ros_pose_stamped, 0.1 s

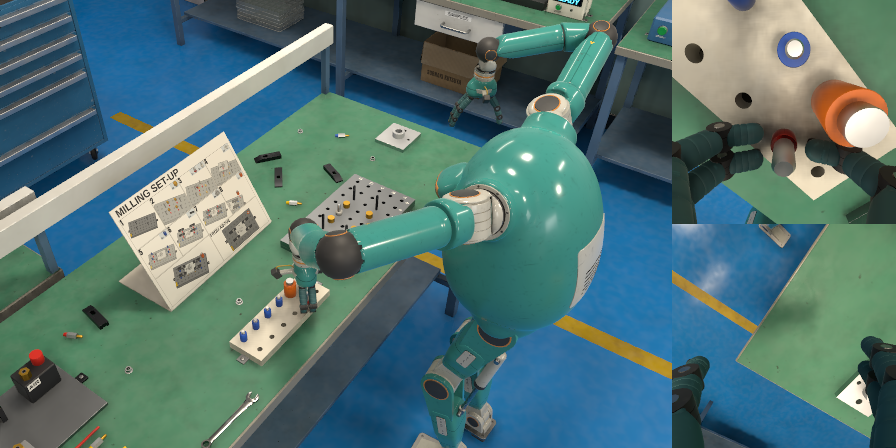R 284 -398 191, 1 1 -100, 78 63 1, 126, tips 0 -75 146, 12 74 147, -12 74 147. L 350 385 26, 0 0 -100, 70 -71 0, 31, tips 0 25 130, 12 -23 130, -12 -24 130. Base. Camera -370 1297 1311, 43 -62 -66, -82 -58 1
right_pose: {position: {x: 0.2843, y: -0.3979, z: 0.1910}, orientation: {x: 0.433, y: 0.901, z: 0.005, w: 0.003}}
right_gripper: {position: 0.1261}
right_thumb: {thumb_x: 0.0000, thumb_y: -0.0750, thumb_z: 0.1456}
right_index: {index_x: 0.0115, index_y: 0.0737, index_z: 0.1467}
right_middle: {middle_x: -0.0115, middle_y: 0.0737, middle_z: 0.1467}
left_pose: {position: {x: 0.3502, y: 0.3853, z: 0.0261}, orientation: {x: -0.925, y: -0.380, z: 0.000, w: 0.002}}
left_gripper: {position: 0.0312}
left_thumb: {thumb_x: 0.0000, thumb_y: 0.0249, thumb_z: 0.1297}
left_index: {index_x: 0.0115, index_y: -0.0234, index_z: 0.1305}
left_middle: {middle_x: -0.0115, middle_y: -0.0235, middle_z: 0.1304}
base: {forward: 0.0000, left: 0.0000, turn_left: 0.000}

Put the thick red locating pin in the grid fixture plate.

right_thumb: {thumb_x: 0.0000, thumb_y: -0.0749, thumb_z: 0.1456}
right_index: {index_x: 0.0115, index_y: 0.0736, index_z: 0.1468}
right_middle: {middle_x: -0.0115, middle_y: 0.0736, middle_z: 0.1468}
left_pose: {position: {x: 0.3502, y: 0.3853, z: 0.0241}, orientation: {x: -0.925, y: -0.380, z: 0.000, w: 0.003}}
left_gripper: {position: 0.0313}
left_thumb: {thumb_x: 0.0000, thumb_y: 0.0242, thumb_z: 0.1296}
left_index: {index_x: 0.0115, index_y: -0.0235, index_z: 0.1305}
left_middle: {middle_x: -0.0115, middle_y: -0.0237, middle_z: 0.1304}
base: {forward: -0.0001, left: 0.0001, turn_left: 0.000}
